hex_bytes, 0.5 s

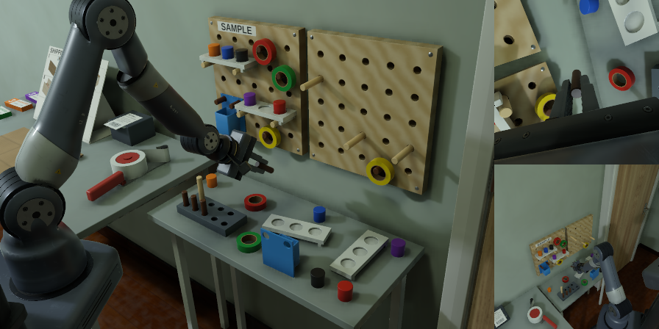R -14 622 1112, 58 64 50, -43 77 -48, 15. Camera 793, -4 48 87, 100 8 0

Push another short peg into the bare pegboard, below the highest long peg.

A5150C856C8E7A8827FFF
